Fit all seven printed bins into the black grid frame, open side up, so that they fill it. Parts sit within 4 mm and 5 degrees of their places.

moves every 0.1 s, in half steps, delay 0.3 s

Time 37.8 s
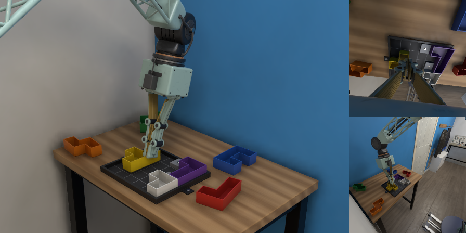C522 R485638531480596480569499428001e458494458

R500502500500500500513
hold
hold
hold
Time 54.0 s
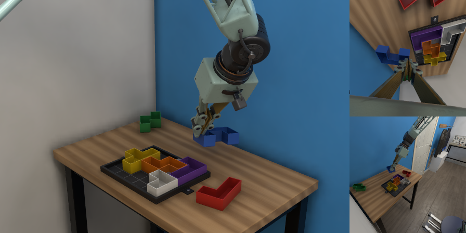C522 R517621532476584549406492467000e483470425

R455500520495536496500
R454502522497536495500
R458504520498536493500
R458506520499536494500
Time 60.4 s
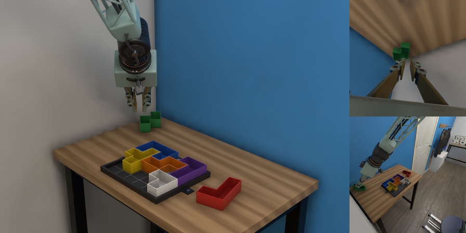C522 R472628596497577563400500495019e444484458

hold
hold
R500508500
R500518500
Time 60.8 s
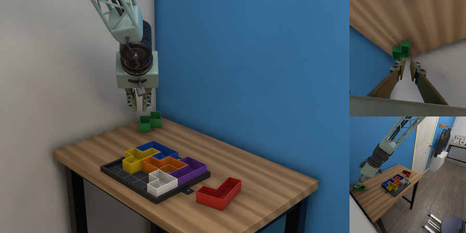C522 R472628597496576565400500494019e445485459

R499530502
R499536502
R502538501
R502534501
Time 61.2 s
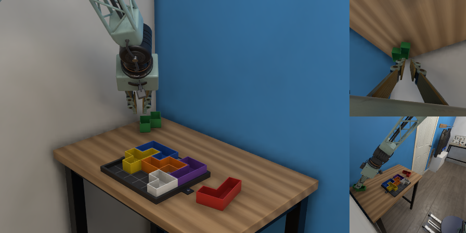C522 R472631597496576565400500494019e445486460

R500520500
R500508500
hold
R500504500
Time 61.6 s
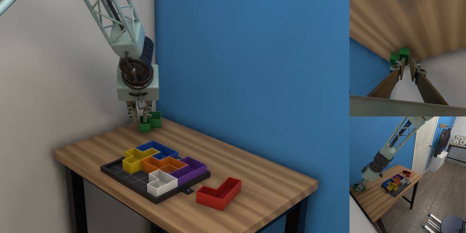C522 R472638597496576565400500494019e446492462

hold
hold
R500500500500500500481
hold
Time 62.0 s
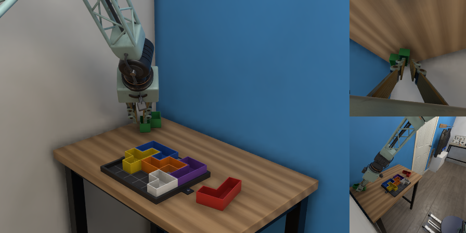C522 R472639597496576565400500494019e446493463

hold
hold
hold
hold
R500496500
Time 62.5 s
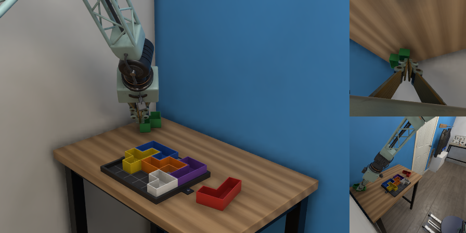C522 R472639597496576565400500494001e446493463

R500486500
R500470497
R500454497
R500442497
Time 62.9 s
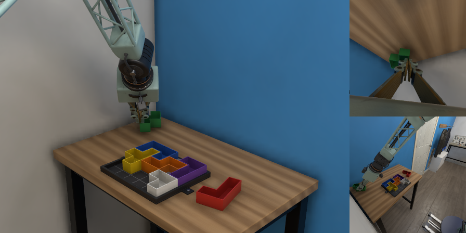C522 R472638597496576565400500494000e446492462

R499450489500498500500
R502460476500494500500
R505472450500488500500
R506478423499484502500
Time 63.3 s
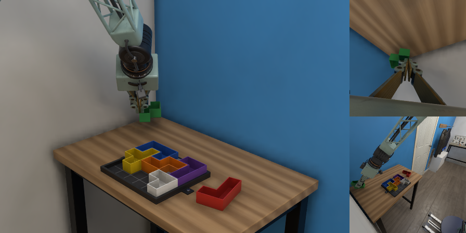C522 R472628596496576565400500494000e445486459

R505482404499480502500
R506486397497478503500
R504492396497476503500
R506492394496476502500
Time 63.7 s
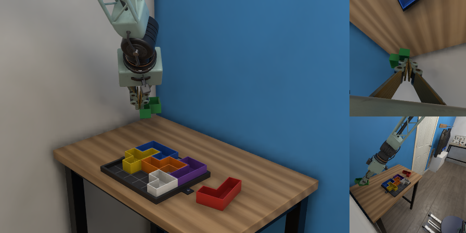C522 R473622583491575566401501486000e447476452

R506496397496476502500
R506498394495476503500
R507502395496476502500
R506506394496476502500
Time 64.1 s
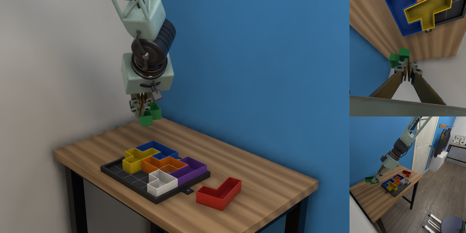C522 R474619561481575564405502470000e454466441

R507510395496476502500
R507514395496476502500
R509518397496476502500
R507520398496476502500
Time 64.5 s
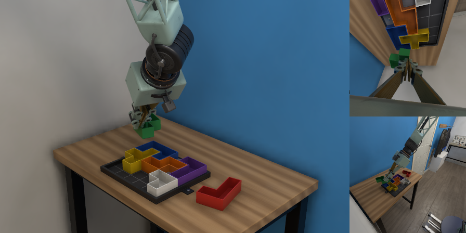C522 R476619538472575559411502455000e462460431

R509520399497476503500
R508520404497478503500
R507518421496480502500
R505516440497484500500
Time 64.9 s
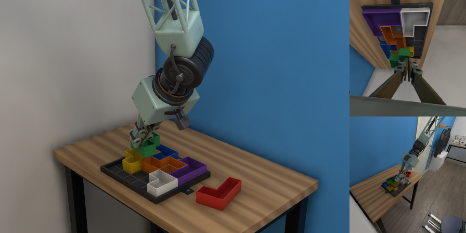C522 R477623515462575554419501441000e470458423

R502512463497490500500
R501506483
R499502494497498500500
hold
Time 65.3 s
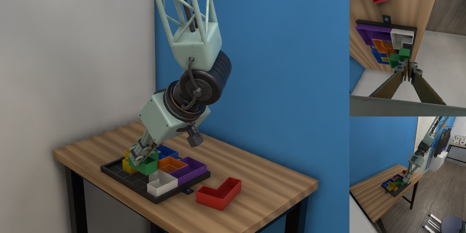C522 R479626499456575549427501432000e478458417

hold
hold
R500504500
R500510500
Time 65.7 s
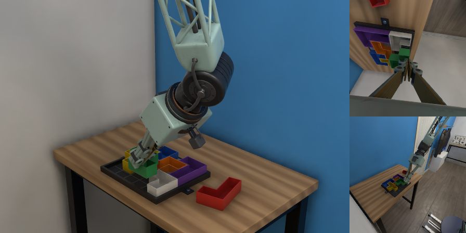C522 R479627498455576547428500431000e479459417

R499516502
R500518500
R500522500
R500524500
R500526500
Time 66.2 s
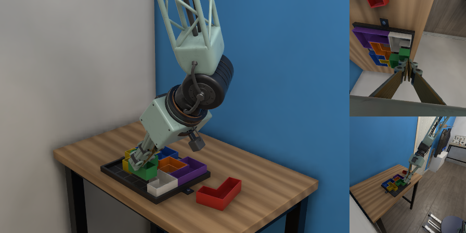C522 R479629498455576547428500431000e480460418

R500524500
R500520500
R500516500
R501512498
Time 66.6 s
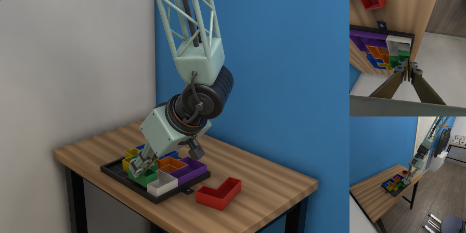C522 R479634498454576547428500431000e482464420

R500508500
hold
hold
R500500500500500500513
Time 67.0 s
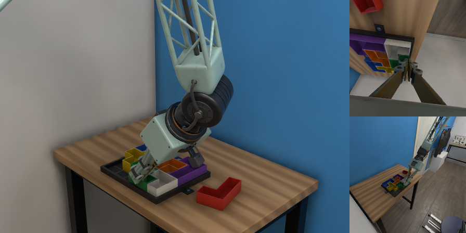C522 R479638498455576547428500431000e483467421

hold
hold
hold
hold
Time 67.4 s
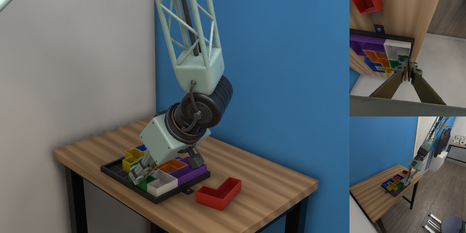C522 R479638498455576547428500431000e483467422

hold
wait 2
R500482500
R501462498
R509450495498498499500
